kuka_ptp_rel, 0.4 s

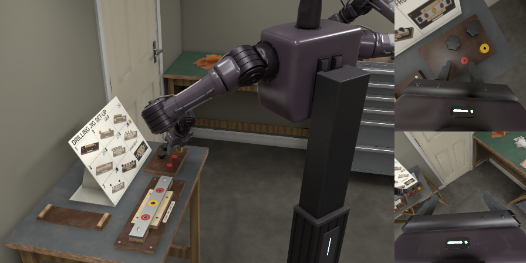R joints 96 128 -61 134 -65 27 -81, 362 -413 516, 71 24 -66, 26 -96 -7, 110. L joints 33 56 -64 101 -42 -45 -68, 486 257 80, 42 6 -91, 14 -99 0, 42. Torso joints 920. Base. Camera -833 950 968, 75 -46 -47, -53 -85 -1

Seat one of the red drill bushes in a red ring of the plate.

R: PTP_REL {A1 0.03, A2 0.05, A3 0.03, A4 0.04, A5 -0.02, A6 0.03, A7 0.01}
L: PTP_REL {A1 -0.02, A2 -5.87, A3 2.69, A4 -3.58, A5 -5.48, A6 -6.17, A7 10.37}
